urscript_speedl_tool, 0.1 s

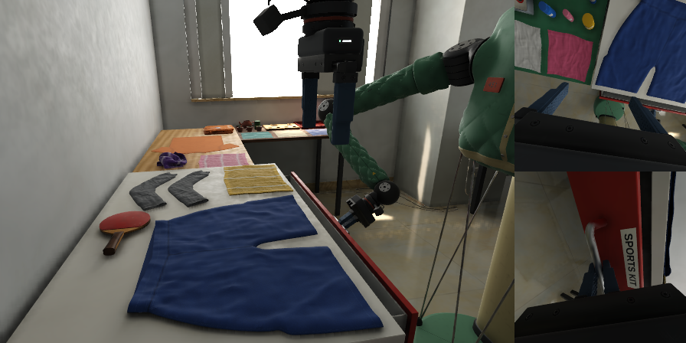R 287 549 1002, -81 57 -13, -56 -82 -10, 12. L 91 79 434, 0 100 0, -16 0 99, 110. Base. Camera 1285, -1 32 95, 100 2 0

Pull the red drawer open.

speedl(in_tool([0.000, -0.060, -0.087, 0.00, 0.00, 0.00]), a=5) # right
rq_move(253) # right
speedl(in_tool([0.000, 0.000, 0.000, 0.00, 0.00, 0.00]), a=5) # left
rq_move(0) # left
set_base([0.000, 0.000, 0.00])
